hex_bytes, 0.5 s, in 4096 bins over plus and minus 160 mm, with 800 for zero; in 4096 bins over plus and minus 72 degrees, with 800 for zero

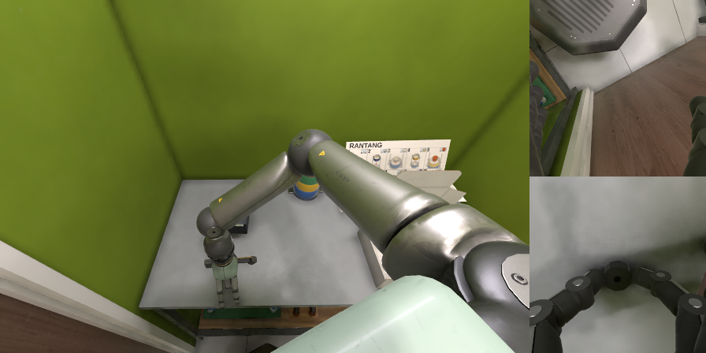R -119 759 267, 0 100 0, 13 0 -99, 20, tips 0 -20 144, 23 78 145, 0 18 146, -23 87 141. L -224 783 -61, 9 98 -20, -52 -12 -85, 126, tips 0 76 145, 23 -74 147, 0 -74 147, -23 -74 147. Base. Head -24 46. Camera 1598, 0 72 70, 100 0 0

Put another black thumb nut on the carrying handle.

8BD7744EB7FF7FF7DDF62800800800800800800800800800800800800800800800800800800000800800800800800800800800800800800800800800800800800
